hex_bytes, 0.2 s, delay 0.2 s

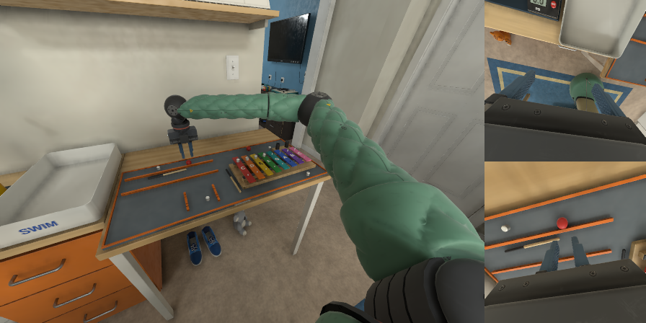R -244 383 618, 0 100 0, 91 0 40, 26. L -655 154 202, 0 100 0, 92 0 40, 110. Base. Head -24 34. Camera 1224, 0 56 83, 100 -1 0

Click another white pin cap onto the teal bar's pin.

8C05AD84D800800800C467FE7FB801800800800000800800800800800
